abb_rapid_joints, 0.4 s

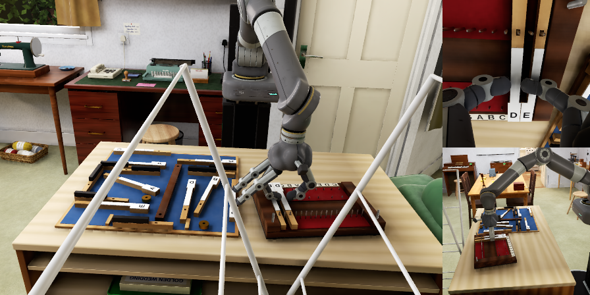R joints 4 54 20 75 -39 64 85, 722 85 45, 0 -2 -100, 14 -99 2, 13, tips 0 -20 158, 30 126 155, 0 16 160, -30 126 155. Torso joints 787. Base. Camera 1553 -67 570, -91 -3 -42, -4 100 3
MoveAbsJ [4.0,54.0,19.6,74.8,-38.5,64.2,85.2], vmax, fine, tool0;
g_MoveTo 12.7;
Set_thumb [0.0,-19.6,158.3];
Set_index [30.3,126.3,155.3];
Set_middle [0.0,16.5,160.3];
Set_ring [-30.3,126.3,155.3];
Set_torso [786.8];
Set_base [0.0,0.0,0.0];

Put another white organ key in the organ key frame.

MoveAbsJ [4.1,53.6,19.6,75.1,-38.5,64.4,85.1], vmax, fine, tool0;
g_MoveTo 17.1;
Set_thumb [0.0,-21.5,158.1];
Set_index [30.3,125.3,156.3];
Set_middle [0.0,19.0,160.4];
Set_ring [-30.3,125.3,156.2];
Set_base [-0.1,0.0,0.0];
